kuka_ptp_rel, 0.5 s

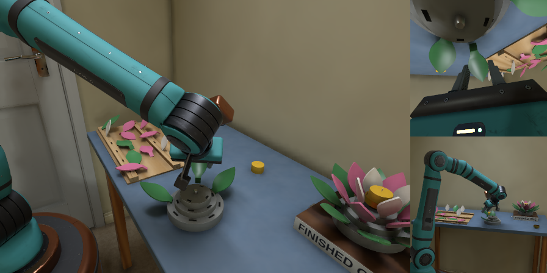R joints 52 4 114 42 76 -117, 524 -362 80, 44 49 -75, -75 67 0, 41. Camera 204 -792 406, 56 71 -42, 79 -61 2

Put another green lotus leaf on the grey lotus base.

PTP_REL {A1 0.32, A2 0.62, A3 0.97, A4 0.88, A5 -0.95, A6 -1.71}
GRIP(38.5)
